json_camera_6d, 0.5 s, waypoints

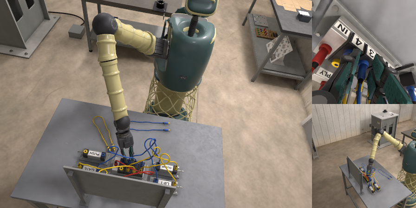R -159 301 1277, 8 90 43, 92 -23 30, 25. Base. Camera 1299, 11 -60 -79
{"arm": {"position": [-0.159, 0.301, 1.277], "rotation": [-0.373, -0.372, 0.850, 0.924, -0.230, 0.305], "gripper": 0.025}, "base": [0.000, 0.000, 0.000]}

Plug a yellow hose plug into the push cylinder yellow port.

{"arm": {"position": [-0.163, 0.261, 1.257], "rotation": [-0.309, -0.425, 0.851, 0.951, -0.168, 0.261], "gripper": 0.024}, "base": [0.000, 0.000, 0.001]}
